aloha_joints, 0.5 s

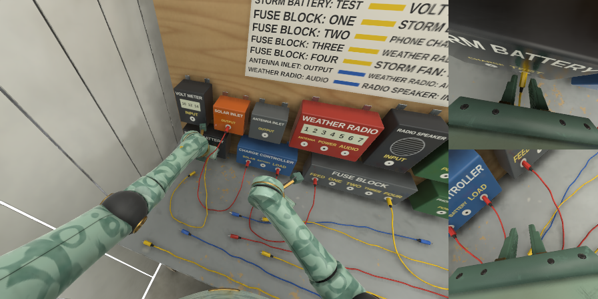R joints 10 8 -34 109 22 -131 124, 406 -193 915, 38 -44 -82, -76 -65 0, 23. L joints 46 -2 -35 45 32 -60 24, 637 65 877, 51 -17 -84, -33 -94 -1, 23. Torso joints 440. Base. Head 0 47. Camera 115 0 1476, 68 0 -74, 0 -100 0
[0.808, -0.042, -0.603, 0.782, 0.565, -1.053, 0.425, 0.21, 0.176, 0.137, -0.599, 1.897, 0.390, -2.294, 2.166, 0.21, 0.440, 0.000, 0.000, 0.000, 0.000, 0.826]

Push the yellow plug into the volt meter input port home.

[0.751, 0.020, -0.567, 0.976, 0.609, -1.197, 0.461, 0.21, 0.176, 0.137, -0.599, 1.896, 0.390, -2.294, 2.166, 0.21, 0.440, 0.000, 0.000, 0.000, 0.000, 0.826]
